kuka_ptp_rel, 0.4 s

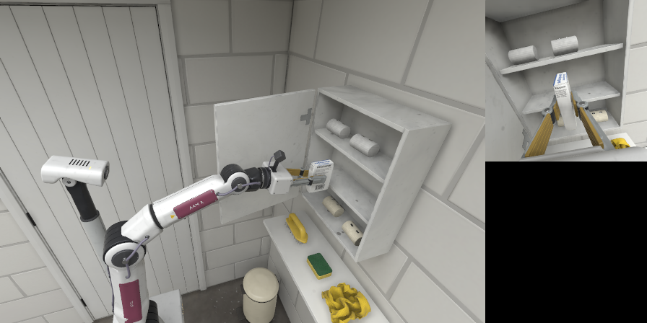R joints -5 0 74 -12 26 12, 646 30 1531, 99 0 -17, 0 -100 0, 25. Camera 225 -501 1979, 26 81 -53, 95 -30 1

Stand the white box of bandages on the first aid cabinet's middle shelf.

PTP_REL {A1 0.63, A2 8.77, A3 -10.64, A4 2.07, A5 1.72, A6 -2.11}
GRIP(23.1)
